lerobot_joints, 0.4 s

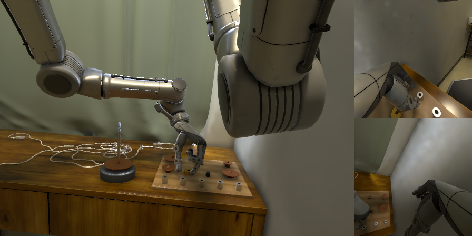R joints 34 -9 -33 113 -15 -115 35, 562 13 370, 0 0 -100, 100 0 0, 104, tips 9 -10 133, 25 112 135, 7 113 135, -11 113 131. L joints 22 29 -33 85 77 -74 -40, 511 149 54, -35 -12 -93, -29 96 -2, 15, tips 15 -29 134, 16 -73 135, 7 -47 80, -11 -43 71. Torso joints 888. Camera 26 -244 323, 72 67 -18, 68 -73 7
{"right_j1.pos": 33.6, "right_j2.pos": -9.3, "right_j3.pos": -32.7, "right_j4.pos": 113.1, "right_j5.pos": -14.8, "right_j6.pos": -115.4, "right_j7.pos": 35.5, "right_grip.pos": 100, "right_thumb_x.pos": 8.8, "right_thumb_y.pos": -9.9, "right_thumb_z.pos": 133.1, "right_index_x.pos": 24.9, "right_index_y.pos": 112.2, "right_index_z.pos": 134.9, "right_middle_x.pos": 6.5, "right_middle_y.pos": 112.7, "right_middle_z.pos": 135.3, "right_ring_x.pos": -11.4, "right_ring_y.pos": 113.1, "right_ring_z.pos": 131.4, "left_j1.pos": 22.4, "left_j2.pos": 29.0, "left_j3.pos": -32.9, "left_j4.pos": 85.2, "left_j5.pos": 77.1, "left_j6.pos": -73.6, "left_j7.pos": -40.5, "left_grip.pos": 14, "left_thumb_x.pos": 15.0, "left_thumb_y.pos": -29.1, "left_thumb_z.pos": 133.9, "left_index_x.pos": 16.3, "left_index_y.pos": -72.8, "left_index_z.pos": 135.4, "left_middle_x.pos": 6.9, "left_middle_y.pos": -46.8, "left_middle_z.pos": 80.4, "left_ring_x.pos": -11.1, "left_ring_y.pos": -43.2, "left_ring_z.pos": 71.4, "t1.pos": 888.1}

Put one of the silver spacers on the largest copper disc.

{"right_j1.pos": 33.6, "right_j2.pos": -9.3, "right_j3.pos": -32.6, "right_j4.pos": 113.0, "right_j5.pos": -14.8, "right_j6.pos": -115.4, "right_j7.pos": 35.5, "right_grip.pos": 100, "right_thumb_x.pos": 8.8, "right_thumb_y.pos": -9.9, "right_thumb_z.pos": 133.1, "right_index_x.pos": 24.9, "right_index_y.pos": 112.2, "right_index_z.pos": 134.9, "right_middle_x.pos": 6.5, "right_middle_y.pos": 112.7, "right_middle_z.pos": 135.4, "right_ring_x.pos": -11.4, "right_ring_y.pos": 113.0, "right_ring_z.pos": 131.4, "left_j1.pos": 21.0, "left_j2.pos": 28.1, "left_j3.pos": -33.7, "left_j4.pos": 83.7, "left_j5.pos": 76.3, "left_j6.pos": -71.9, "left_j7.pos": -42.4, "left_grip.pos": 14, "left_thumb_x.pos": 14.9, "left_thumb_y.pos": -29.0, "left_thumb_z.pos": 133.8, "left_index_x.pos": 15.7, "left_index_y.pos": -72.6, "left_index_z.pos": 135.5, "left_middle_x.pos": 6.8, "left_middle_y.pos": -46.9, "left_middle_z.pos": 81.0, "left_ring_x.pos": -11.2, "left_ring_y.pos": -43.3, "left_ring_z.pos": 71.5, "t1.pos": 888.1}
